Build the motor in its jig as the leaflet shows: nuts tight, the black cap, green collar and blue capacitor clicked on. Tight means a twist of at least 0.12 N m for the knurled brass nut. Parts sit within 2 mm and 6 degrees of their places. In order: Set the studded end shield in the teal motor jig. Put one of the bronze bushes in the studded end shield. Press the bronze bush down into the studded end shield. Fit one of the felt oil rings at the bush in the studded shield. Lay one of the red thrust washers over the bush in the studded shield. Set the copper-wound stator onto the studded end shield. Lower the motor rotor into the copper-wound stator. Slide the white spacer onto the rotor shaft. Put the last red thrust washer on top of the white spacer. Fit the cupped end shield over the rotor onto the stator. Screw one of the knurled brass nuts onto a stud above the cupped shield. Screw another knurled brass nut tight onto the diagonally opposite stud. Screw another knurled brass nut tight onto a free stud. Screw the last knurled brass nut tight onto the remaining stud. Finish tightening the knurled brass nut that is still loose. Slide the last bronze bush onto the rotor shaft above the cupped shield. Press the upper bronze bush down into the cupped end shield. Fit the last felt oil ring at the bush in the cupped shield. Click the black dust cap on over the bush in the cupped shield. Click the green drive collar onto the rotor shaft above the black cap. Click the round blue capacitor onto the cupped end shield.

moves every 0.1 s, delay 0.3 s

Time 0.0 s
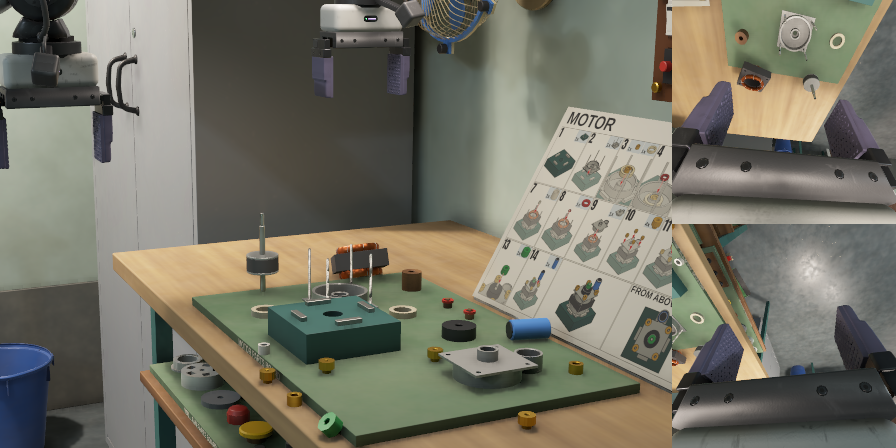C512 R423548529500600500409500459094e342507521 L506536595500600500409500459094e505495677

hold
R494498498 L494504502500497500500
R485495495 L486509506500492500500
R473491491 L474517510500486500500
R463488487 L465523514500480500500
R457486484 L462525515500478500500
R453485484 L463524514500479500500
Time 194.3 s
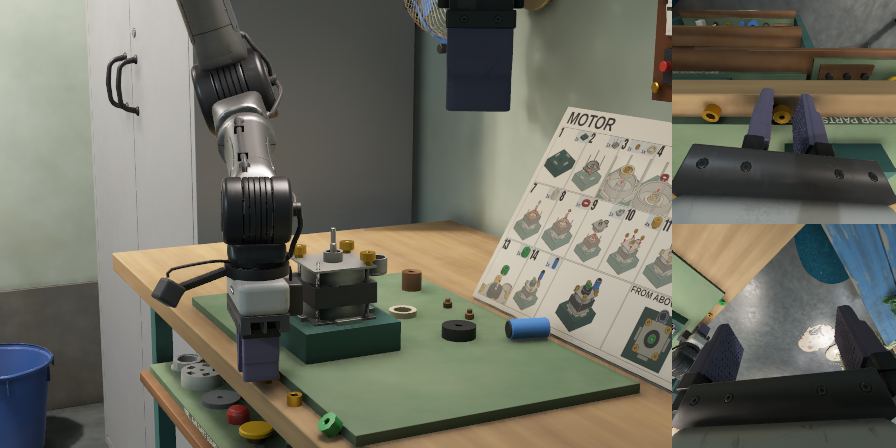C512 R521522426500600500490500401094e462480369 L477607527500600500475500597023e465536604

hold
L501500501500499499486
hold
L500500500500500500500
hold
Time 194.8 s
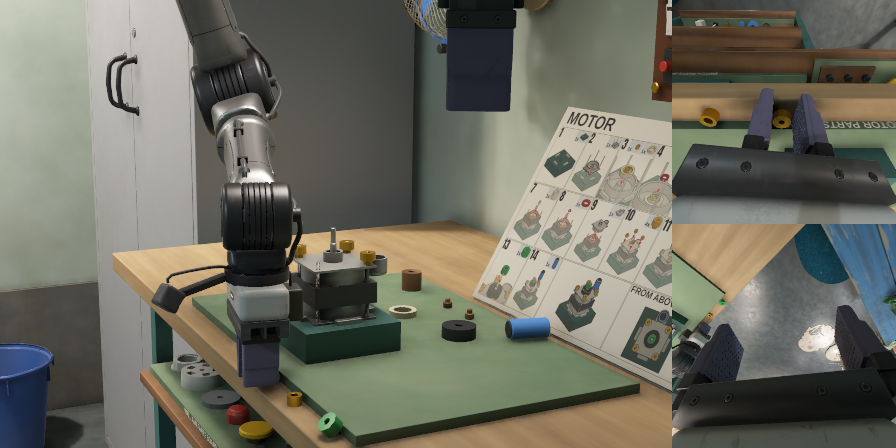C512 R521522426500600500490500401094e462480369 L477608527500600500475500597023e464536603

hold
hold
L500498500
L500491500
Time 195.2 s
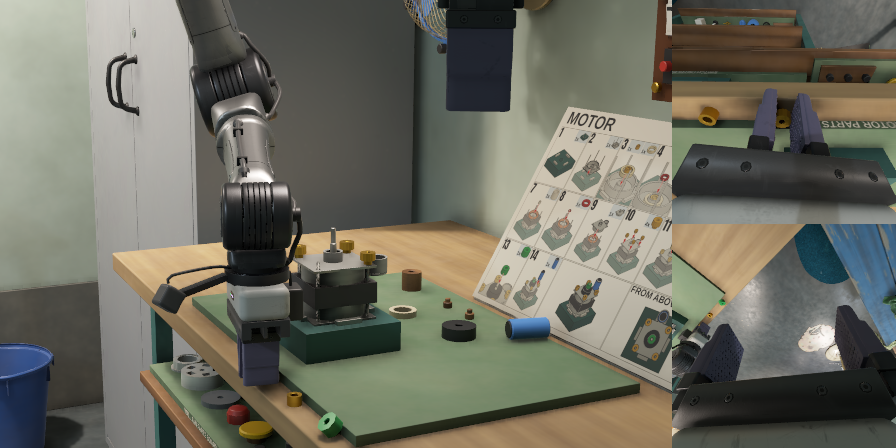C512 R521522426500600500490500401094e462480369 L477608527500600500475500597016e464536603

L500481500
L501468501
L502459503
L506454507500497500500e504492513
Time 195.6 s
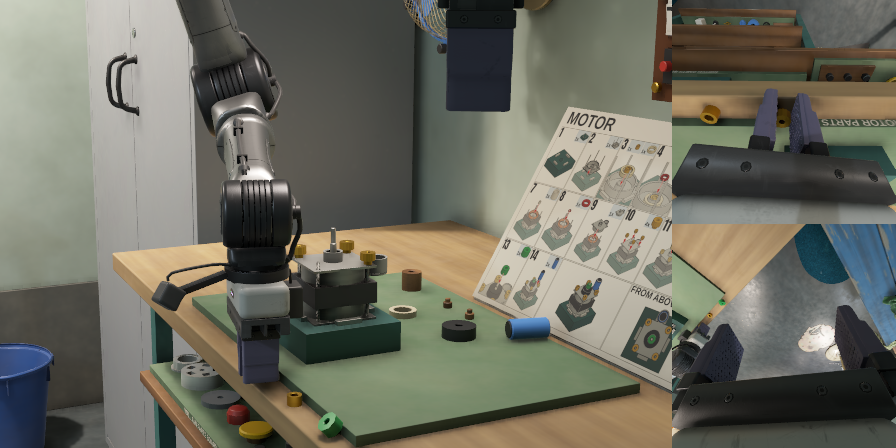C512 R521522426500600500490500401094e462480369 L477606527500600500475500597016e465535605

L509456511500492500500e502493514
L509469509500476500500e492498509
L506484507500460501500e480505502
L504491504500452501500e472508497
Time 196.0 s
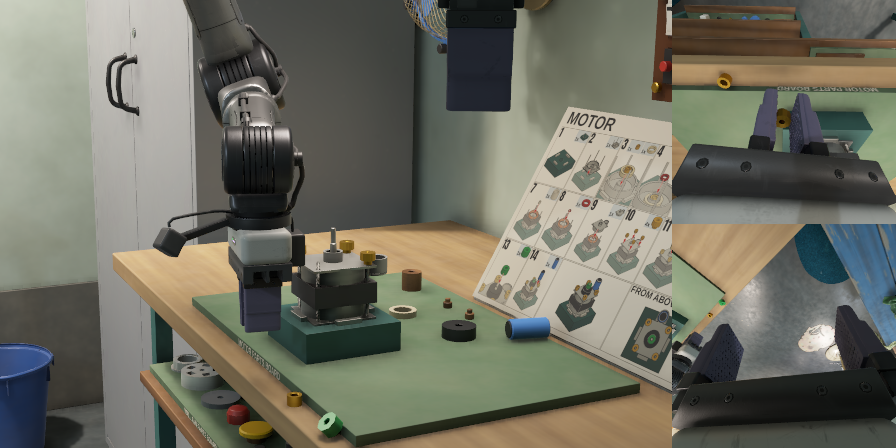C512 R521522426500600500490500401094e462480369 L478591528500600500473500596016e466533609

L504493505500451500500
L506493505500451500500
L506494506500451500500
L505494506500450500500
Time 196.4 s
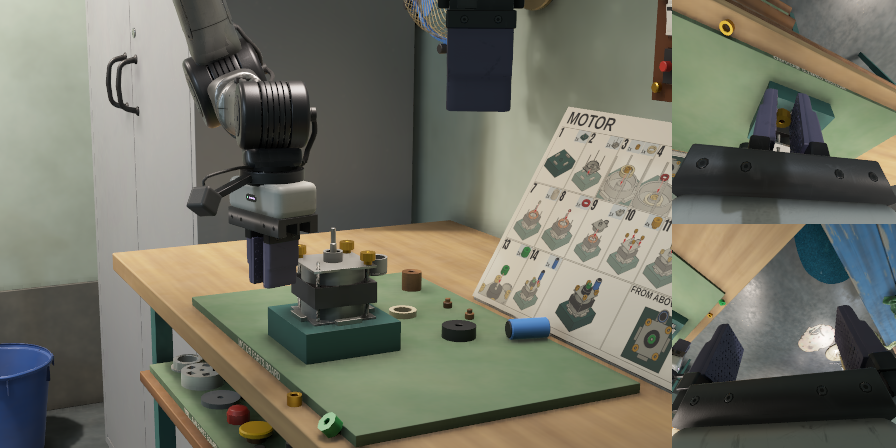C512 R521522426500600500490500401094e462480369 L481581532500600500424500566016e457535610

L505494506501450500500
L506494506501451500500
L507495506500451500500e467508479
L506495507500451500500e467508476
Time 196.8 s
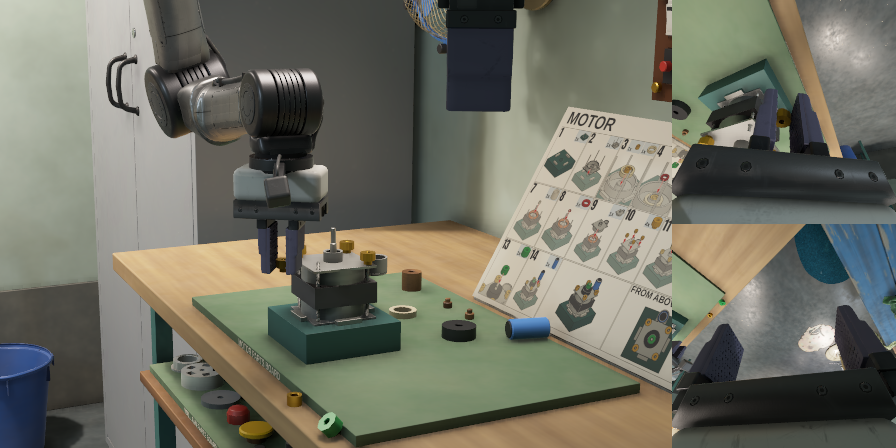C512 R521522426500600500490500401094e462480369 L484578534500600499400500499016e444538606

L505495507501451500500e469507473
L507495507501452499500
L507495506500451499500
L506495506500451500500
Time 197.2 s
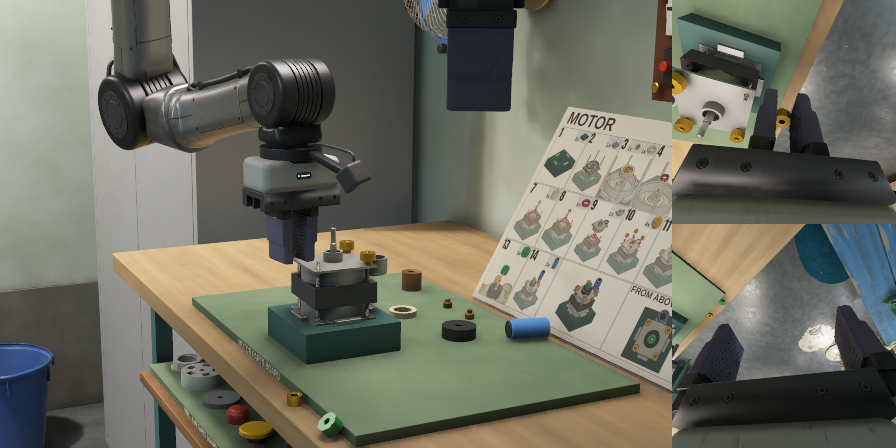C512 R521522426500600500490500401094e462480369 L486576537499600500426499433016e431541596

L506495507500451500500
L507495507500451500500
L507496507500451500500
L507497507501451500500
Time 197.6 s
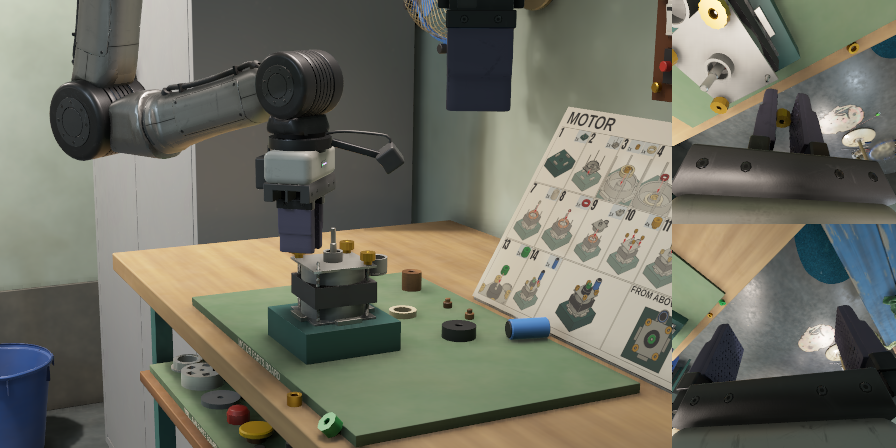C512 R521522426500600500490500401094e462480369 L489574540500600500488500401016e420543581

L507498507501451500500
L507500506500451500500e494495458
L506504505500454500500e498497474
L504509505501469500500e499498488
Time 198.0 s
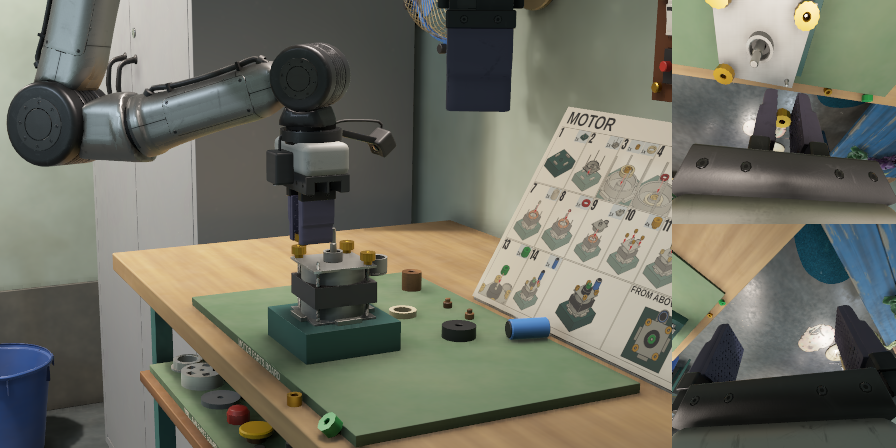C512 R521522426500600500490500401094e462480369 L492572543500600500557500418016e414542562

L503511503501486500500
L501508501500496499500
L501503500
hold
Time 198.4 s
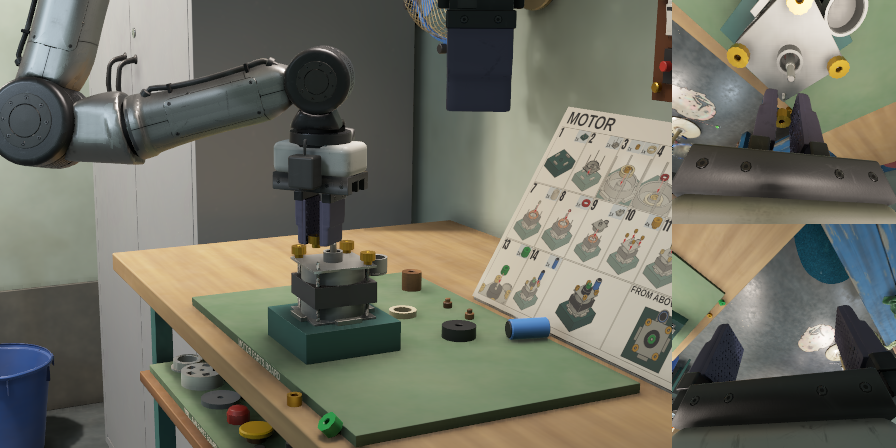C512 R521522426500600500490500401094e462480369 L494575546499600500592501460016e414540554

hold
L500502500
L500504500
L500505500
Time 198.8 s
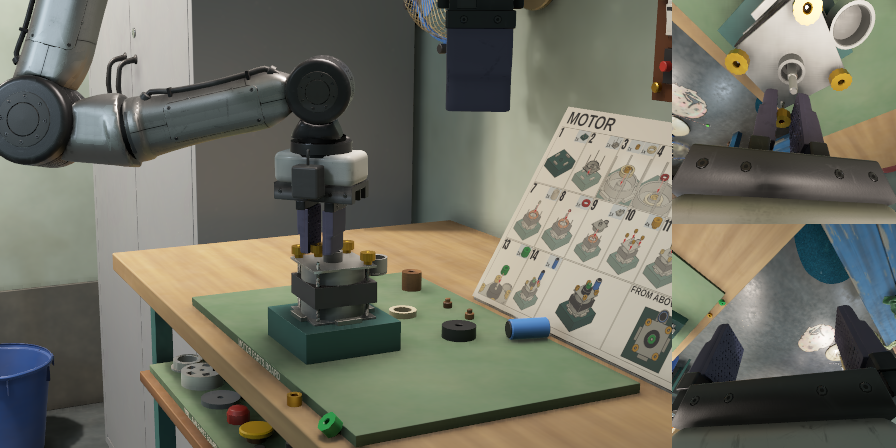C512 R521522426500600500490500401094e462480369 L494576546500600500592500462016e413540554

L500505500
L500506500
L500505500
L500506500
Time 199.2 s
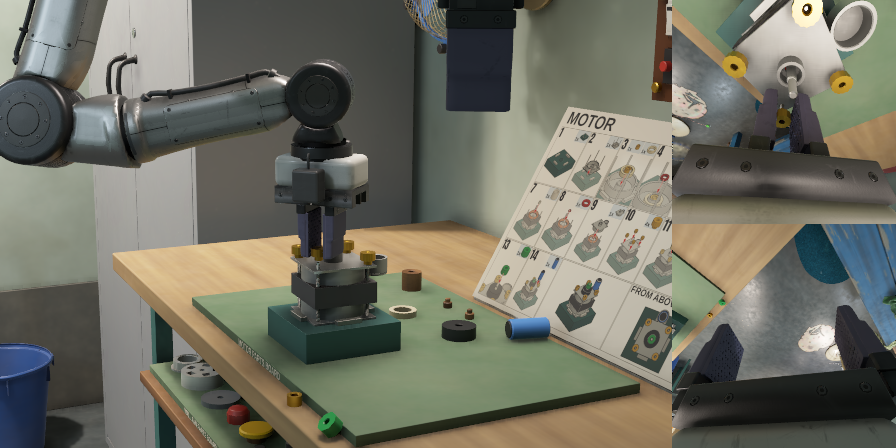C512 R521522426500600500490500401094e462480369 L494577546500600500592500461016e413540554

hold
hold
L500501500
L500500500500500500510
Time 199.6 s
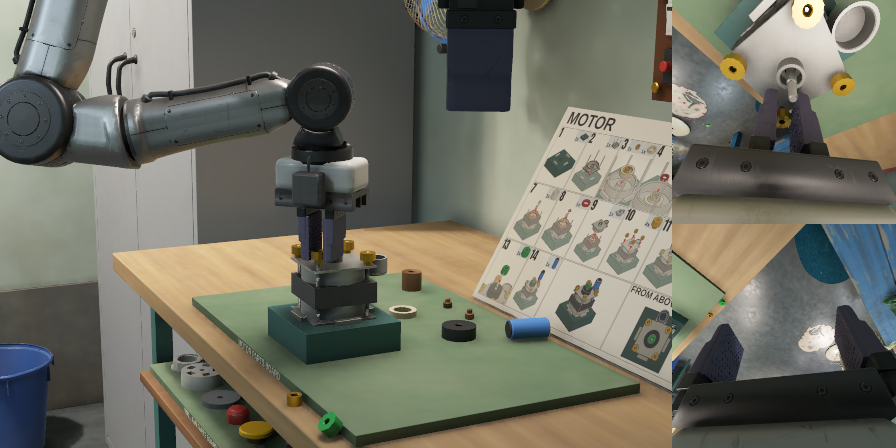C512 R521522426500600500490500401094e462480369 L494578546500600499592500461016e413540554

L500500500500500500507
hold
hold
hold
L499500498
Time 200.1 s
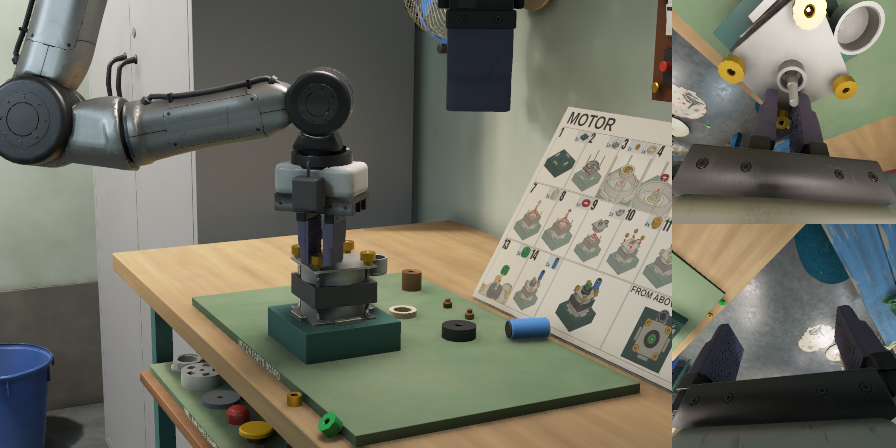C512 R521522426500600500490500401094e462480369 L494579545500600500592500461016e413540554

L498500496
L498500494e498500503
L498499494e499501507
hold
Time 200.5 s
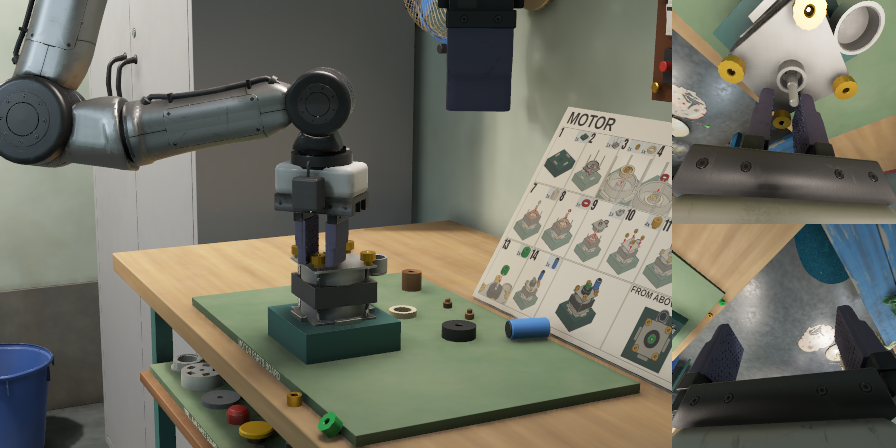C512 R521522426500600500490500401094e462480369 L494579545500600500592500461023e413540554

hold
hold
L500500500500501500486
hold
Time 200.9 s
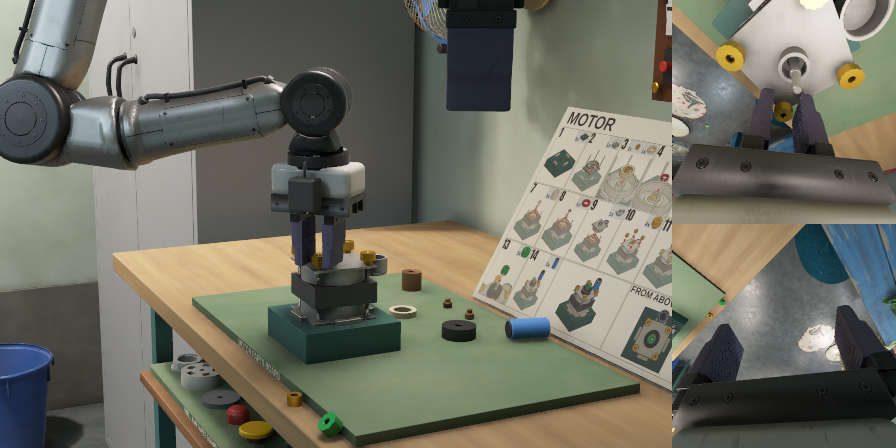C512 R521522426500600500490500401094e462480369 L493579543500600500592500461023e412540556

hold
L500500500500504500500
L500500500500522500500
L500500499500543500500
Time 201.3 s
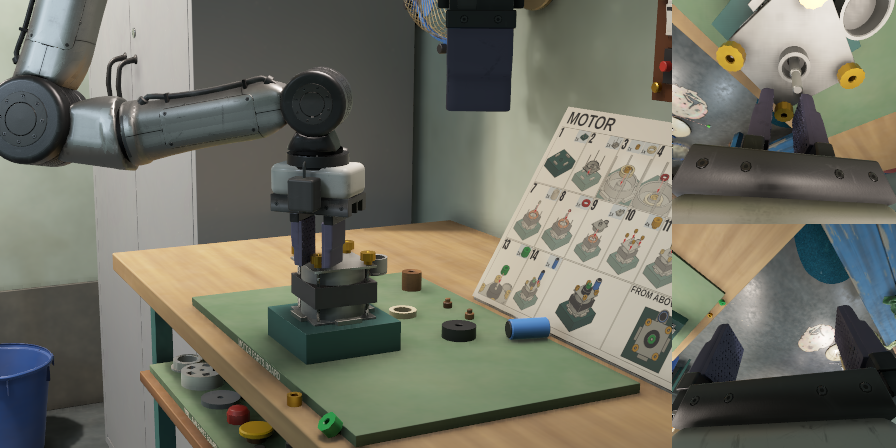C512 R521522426500600500490500401094e462480369 L493579543500600500592500460020e412540556

L500500500500553500500
L500500500500555500500e521504556
L499500500500555500500
L499500500500555500500
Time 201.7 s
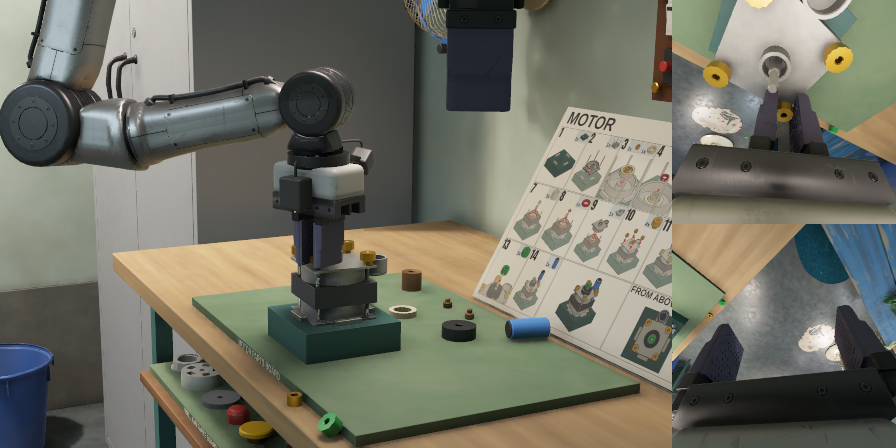C512 R521522426500600500490500401094e462480369 L493579543500600500568500427016e415542565

L499500500501555499500
L499500500501555499500
L499500500501555500500
L499500501501555500500
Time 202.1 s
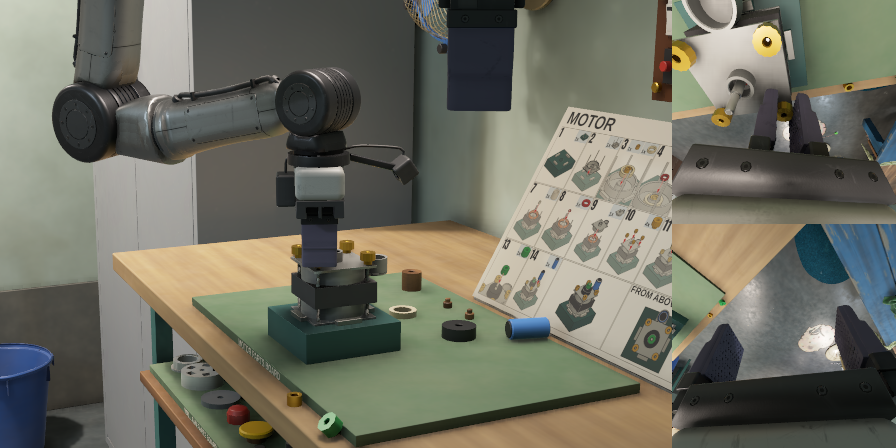C512 R521522426500600500490500401094e462480369 L493579543500600500494500400016e424543587

L499500501501555500500
L499500501501555500500
L499500501501555500500
L500500501501555500500
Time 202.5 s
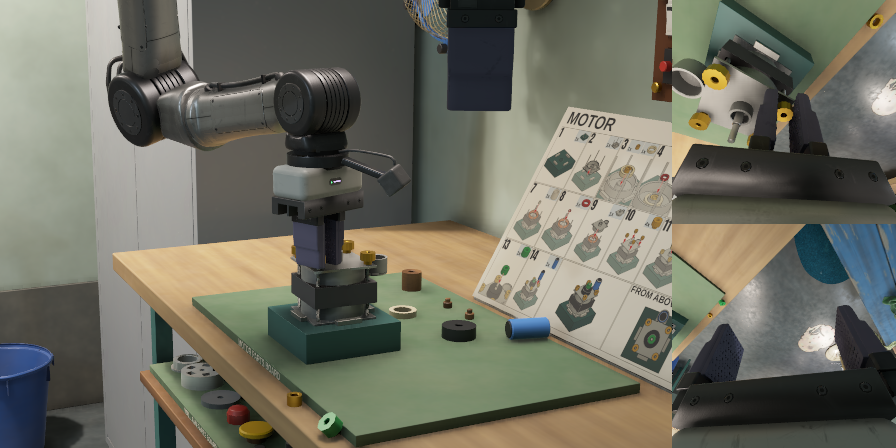C512 R521522426500600500490500401094e462480369 L493579543501600500418500443016e442538607

L500500501501555500500
L500500501500555500500
L500500501500555500500
L500500501501555499500
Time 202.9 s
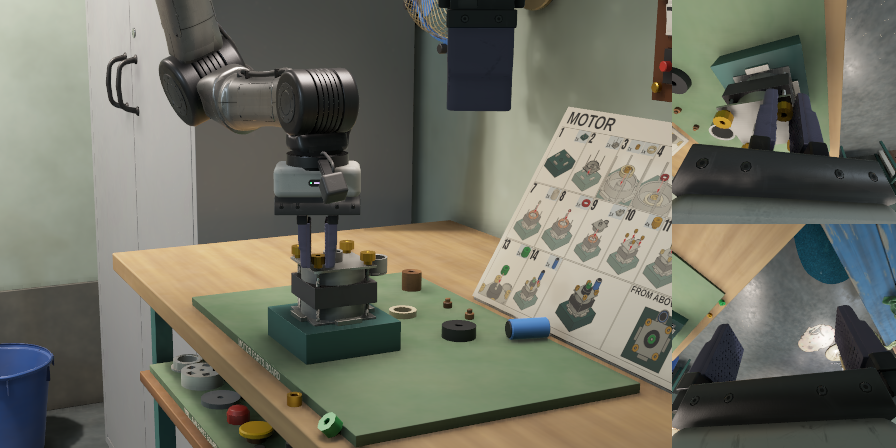C512 R521522426500600500490500401094e462480369 L493579543500600500401500510016e453533615

L501500501501555499500e526486507
L501500501500555500500
L501500501500555500500
L501500501500555499500
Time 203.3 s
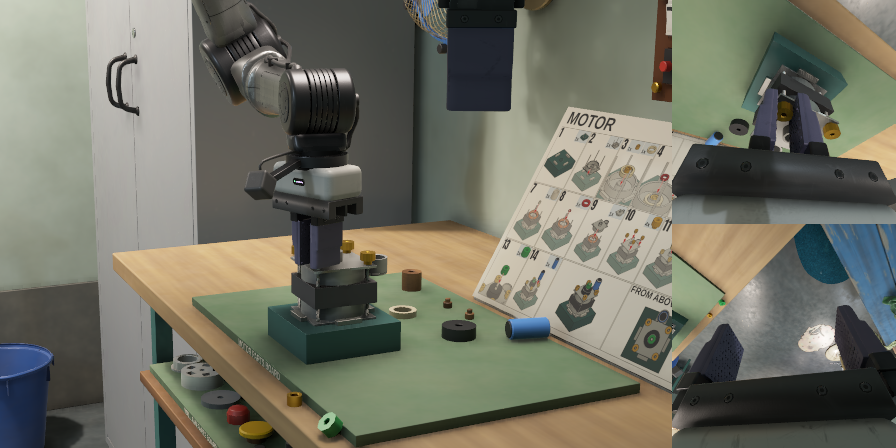C512 R521522426500600500490500401094e462480369 L493579543500600500439500579016e467526620

L501500500500555499500
L501500500501555499500
L501500500501556499500
L501500500500556500500e521487499
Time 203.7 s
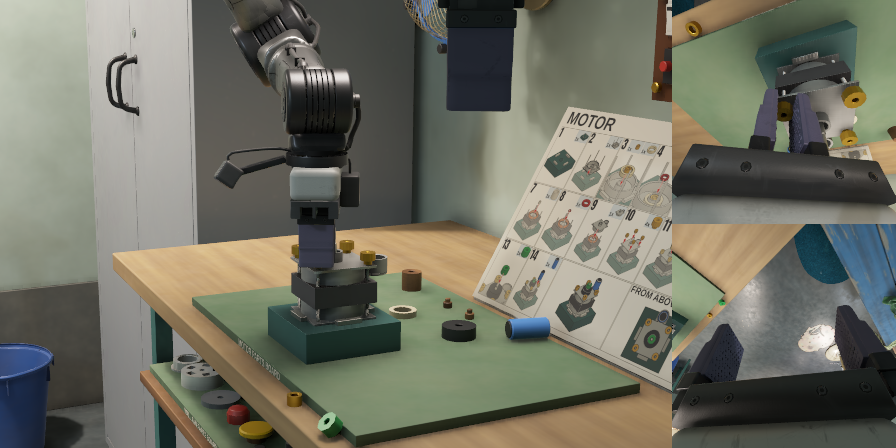C512 R521522426500600500490500401094e462480369 L493579543500600499514500599016e477520623

L501500500500556500500
L500500499500551500500
L500500499500533500500
hold
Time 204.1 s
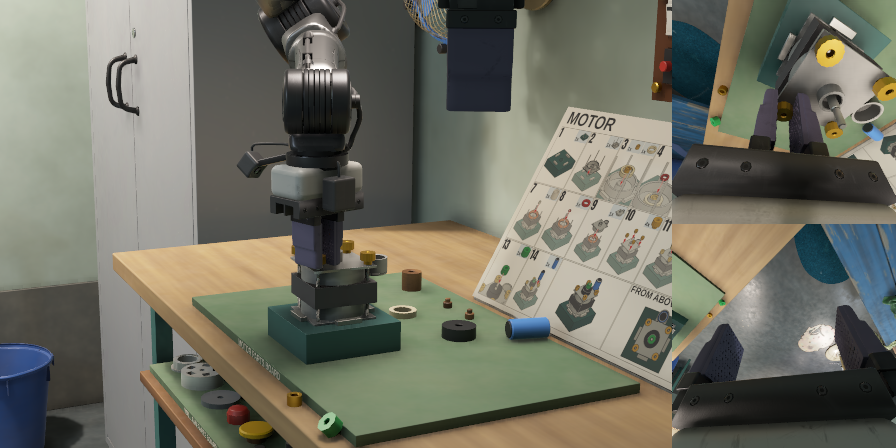C512 R521522426500600500490500401094e462480369 L493579543500600500587500549016e489512622

L500500499500502500500
hold
L500500499500500500510
L500500499500500500507
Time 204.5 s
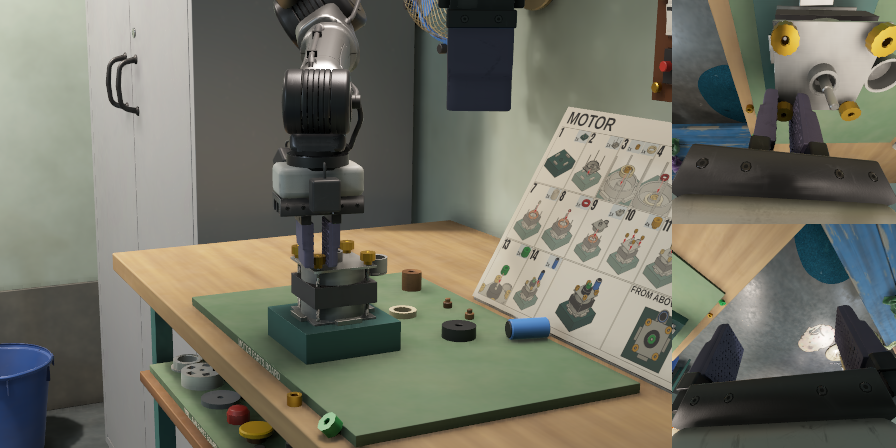C512 R521522426500600500490500401094e462480369 L493579543500600500598500522016e492510622

L500500499500501500500
hold
L500500499500496500500
L500500500500477500500
L500500501500457500500
L499501501500446500500
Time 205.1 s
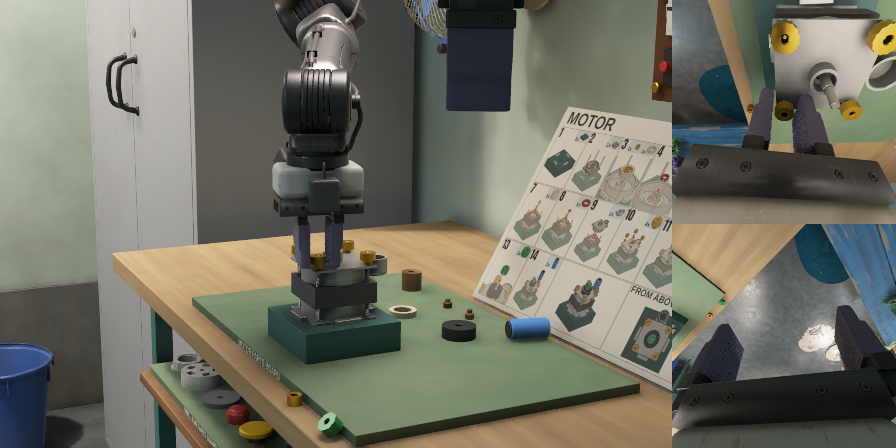C512 R521522426500600500490500401094e462480369 L493579543500600500597500523023e492510622

L500501500500444500500
L500500499500443500500
L500500499500444500500e474517499
L500500500500444500500
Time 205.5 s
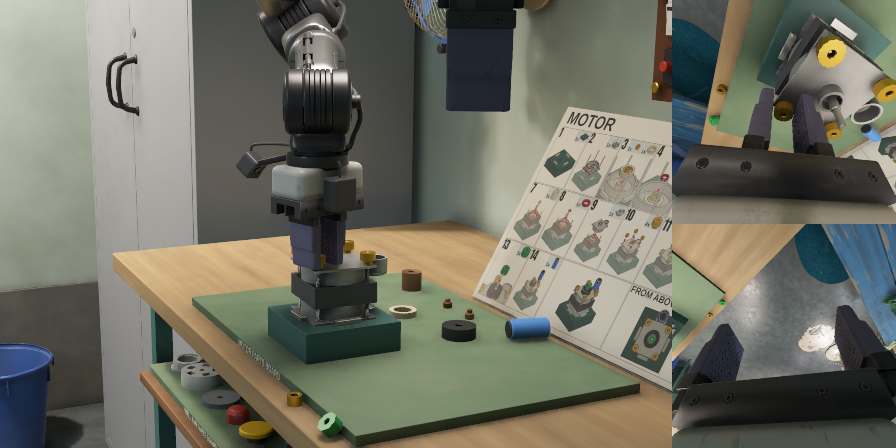C512 R521522426500600500490500401094e462480369 L493580543500600500559500581023e485515623

L499500501500444500500
L500500500500444500500
L500500499500444500500
L500500499500444500500
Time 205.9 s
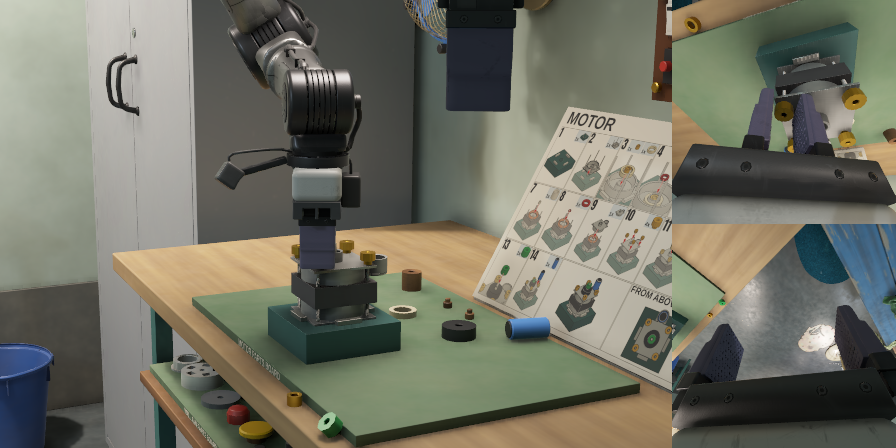C512 R521522426500600500490500401094e462480369 L493579543500600500490500600023e476520622

L500500500500444500500e469516490
L500500500500444500500
L500501500500444500500
L500500500500444500500
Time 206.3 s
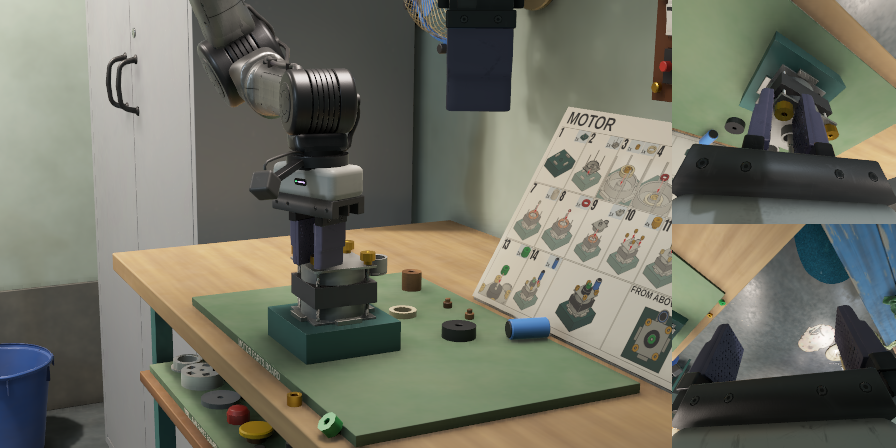C512 R521522426500600500490500401094e462480369 L493579543500600500421500561023e466527620

L500500500500444500500
L500500500500444500500
L500500500500444500500e463515471
L500500500500444500500
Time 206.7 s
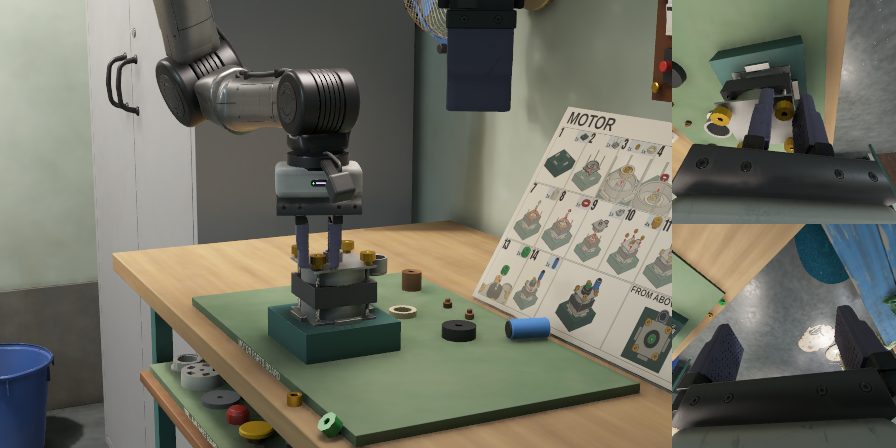C512 R521522426500600500490500401094e462480369 L493579543500600499404500473023e449535612

L499500499500444500500
L500500499500444500500
L500500500500444500500
L500500500500444500500
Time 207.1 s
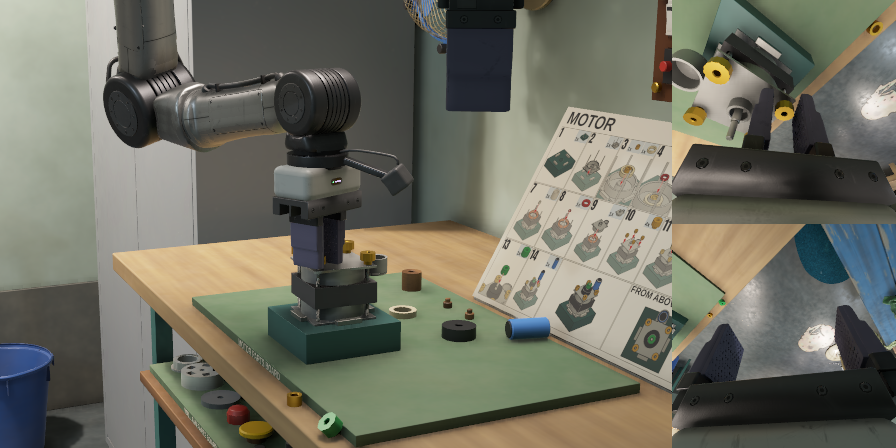C512 R521522426500600500490500401094e462480369 L493579543500600499454499411023e433540599

L500500500500444500500
L501500500500444500500
L501500500501444500500
L500500499500444500500
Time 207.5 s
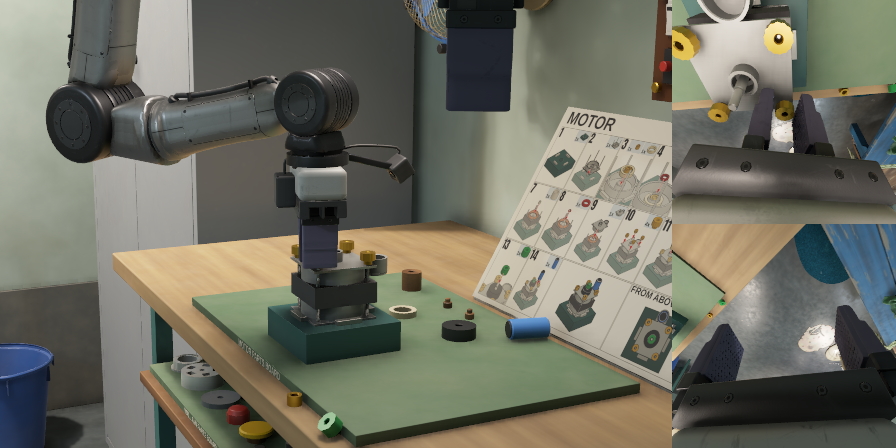C512 R521522426500600500490500401094e462480369 L493579543500600499534499406023e420543580

L500500499500448500500e487492449
L500500500500467500500
L501500500501488500500
hold
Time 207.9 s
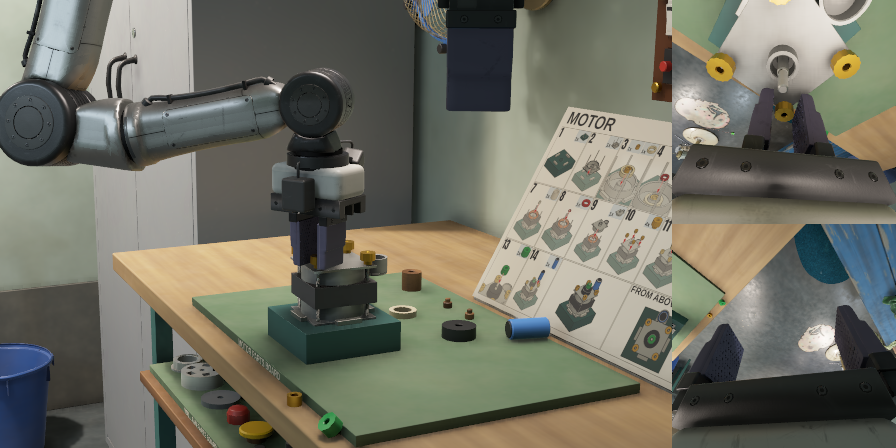C512 R521522426500600500490500401094e462480369 L493580543500600499588499452023e414541562

hold
hold
hold
L500500500500501500486
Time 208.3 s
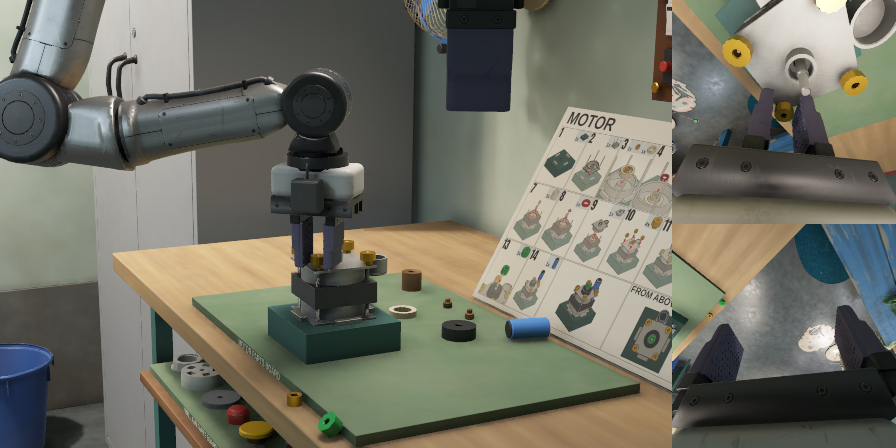C512 R521522426500600500490500401094e462480369 L493580543500600500595500470023e412540554

hold
hold
L500500500500504500500
L500499500500523499500
L500499500500544499500
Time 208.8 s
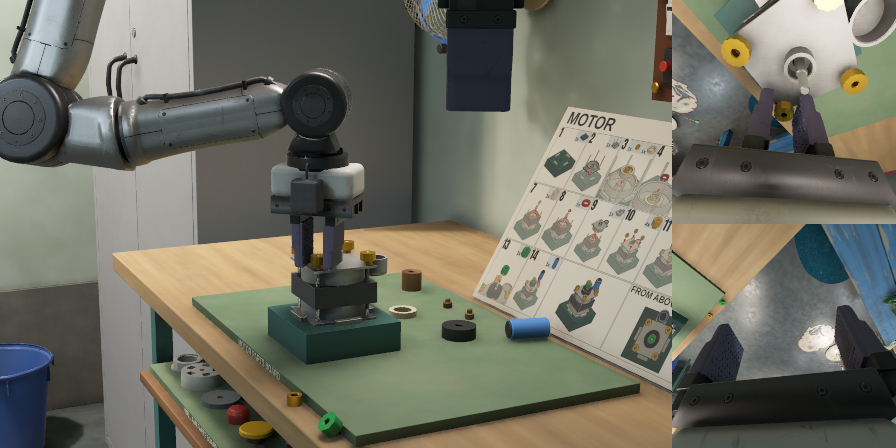C512 R521522426500600500490500401094e462480369 L493580543500600500595500469023e412540554

L500499500500554500500
L500500500500556500500e521505557
L500500500500556500500
L501499500500557500500
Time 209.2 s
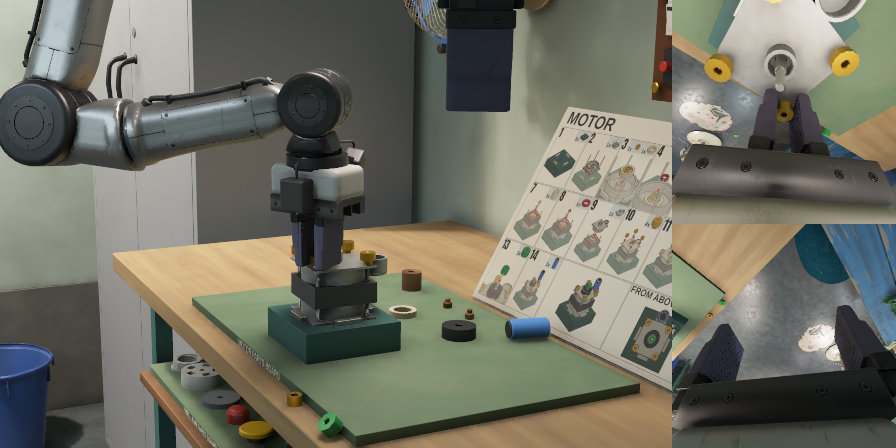C512 R521522426500600500490500401094e462480369 L493580543501600500567500426017e416542569

L501499500500557500500
L501500500500556500500
L501500500501556500500
L501500500501556499500
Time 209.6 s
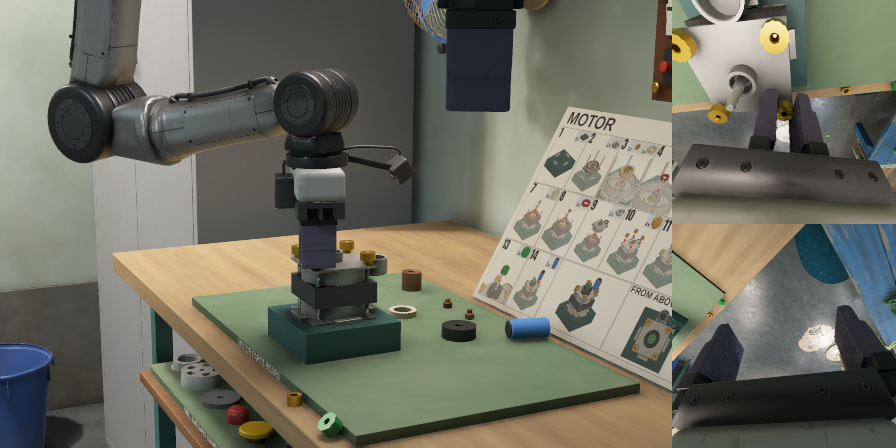C512 R521522426500600500490500401094e462480369 L493580543500600500491500400016e427542591

L501500499500557499500
L501500499500557500500
L500500499500556500500
L500500499500556500500
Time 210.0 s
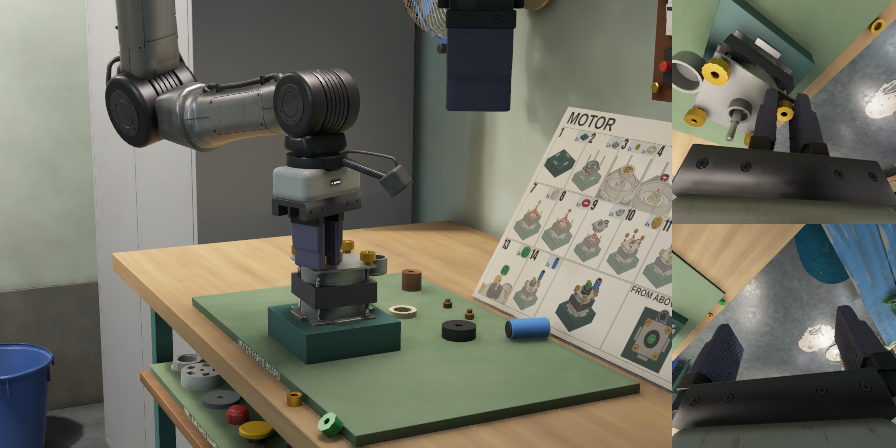C512 R521522426500600500490500401094e462480369 L493580543501600500428500431016e438539603

L500500499500556500500
L500500499500556500500
L500500499500556499500
L499500499500556499500
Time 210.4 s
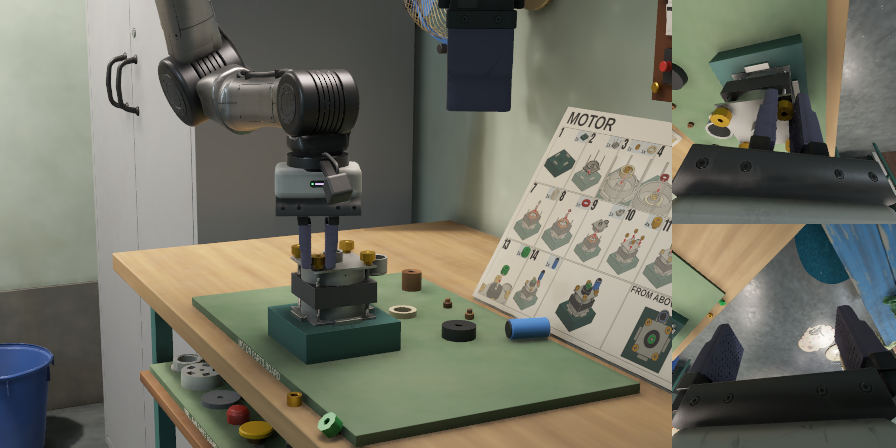C512 R521522426500600500490500401094e462480369 L493580543500600500400500506016e453533615

L499500499500557500500
L499500499500556500500e525486505
L499500499500556500500
L499500500501556500500
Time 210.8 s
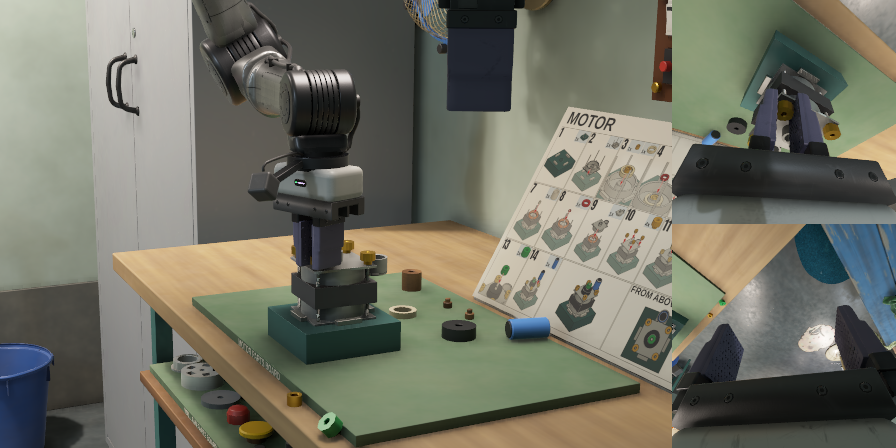C512 R521522426500600500490500401094e462480369 L493580543501600500437501577016e467526620

L499500500501557500500
L499500500500556500500
L499500500500556500500
L499500500500556500500
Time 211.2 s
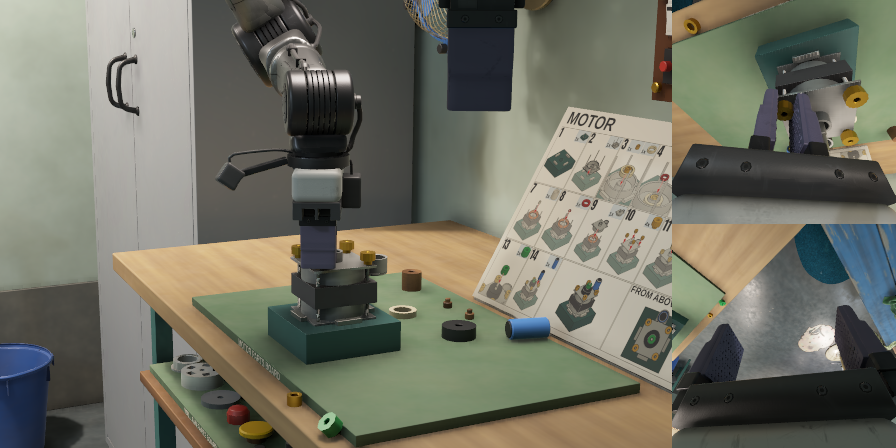C512 R521522426500600500490500401094e462480369 L493580543500600500514500599016e478520622

L499500500500556500500e520487498
L499500501501552500500
L499500501500534500500
hold
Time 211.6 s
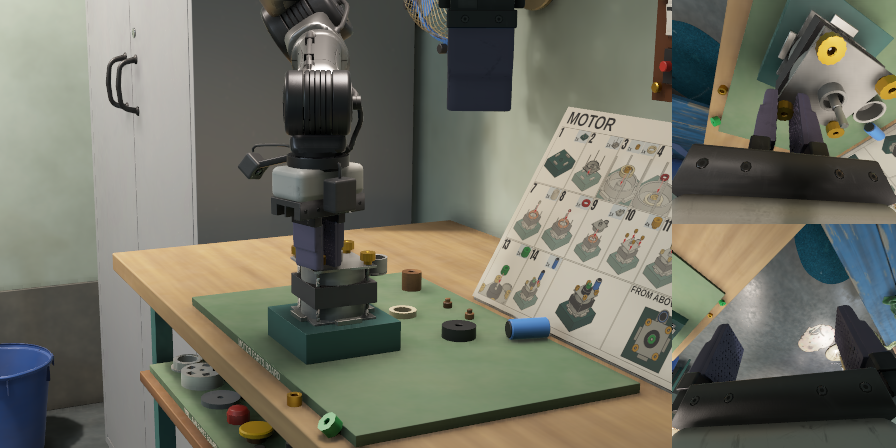C512 R521522426500600500490500401094e462480369 L493580543500600500587500549016e490512622

hold
hold
L499500501500500500510
L499500501500500500507
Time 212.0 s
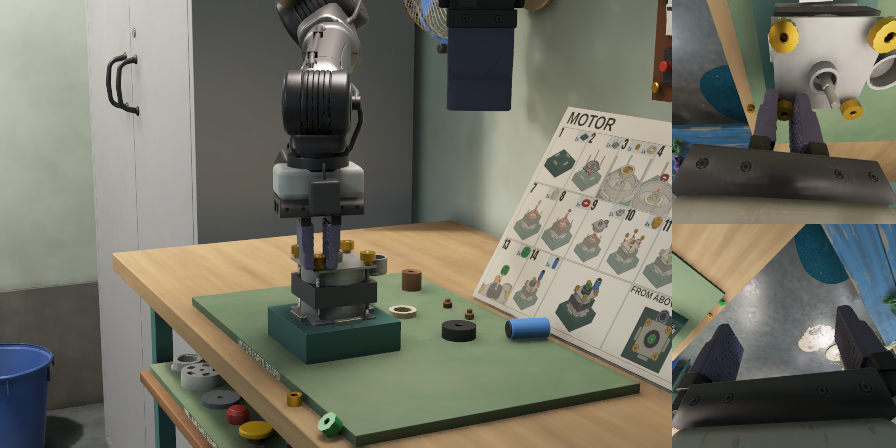C512 R521522426500600500490500401094e462480369 L493580543500600500598500520016e493510621

hold
L499500501500496500500
L499500501500478500500
L500499500500458500500
L501500499500448500500
L501500499500447500500
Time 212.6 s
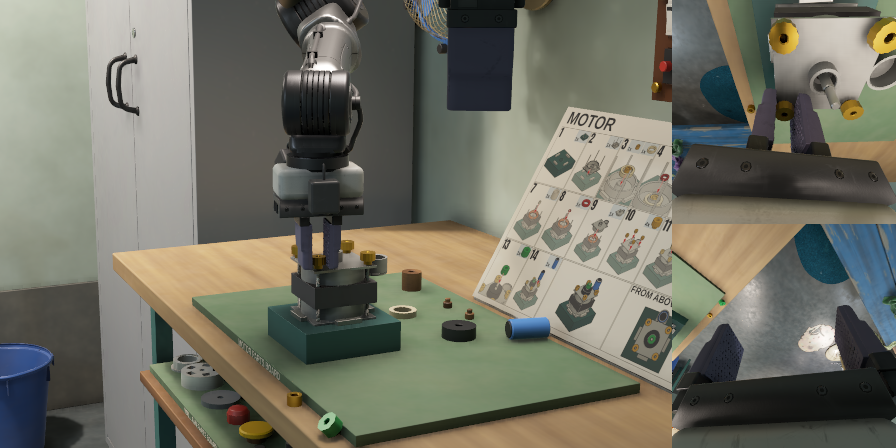C512 R521522426500600500490500401094e462480369 L493580543500600500597500525023e492510622

L500500500500447500500
L500500500500446500500
L500500500500446500500e474516499
L500500500500447500500
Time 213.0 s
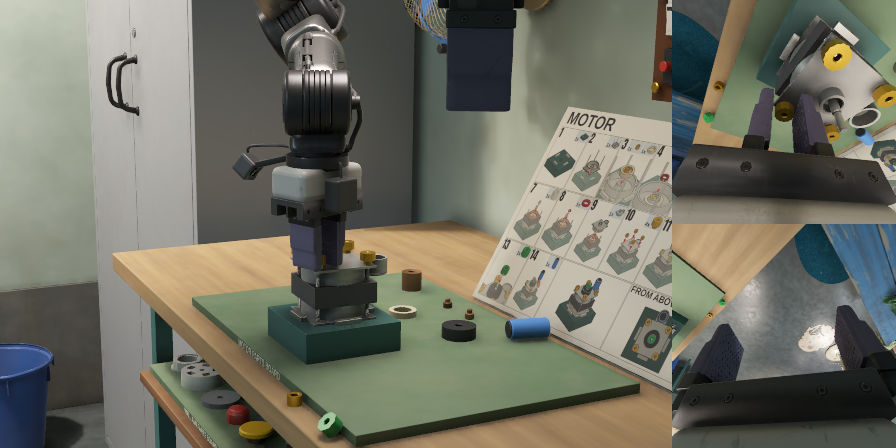C512 R521522426500600500490500401094e462480369 L493580543500600500555500584023e483516623

L500500500500447500500
L500500500500447500500
L500500500500447500500
L500500500500446500500
